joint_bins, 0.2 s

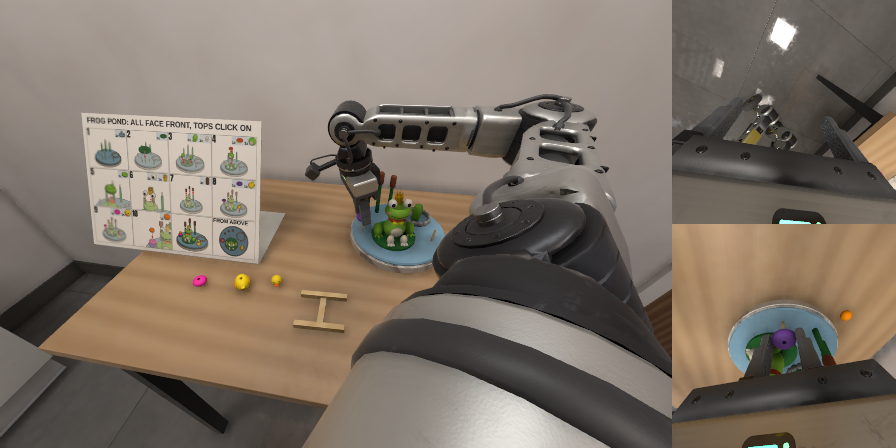R joints 48 93 -48 116 -94 99 151, 306 -456 78, -12 -16 -98, 79 -62 0, 32. L joints 100 71 -89 115 -83 98 -91, 380 310 133, 0 0 -100, 70 -71 0, 110. Torso joints 326. Base. Head -53 39. Camera 91 -68 409, 46 -62 -63, -80 -60 0

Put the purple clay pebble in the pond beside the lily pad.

126 128 126 128 127 125 128 51 128 128 128 128 128 128 128 255 128 128 128 128 128 128
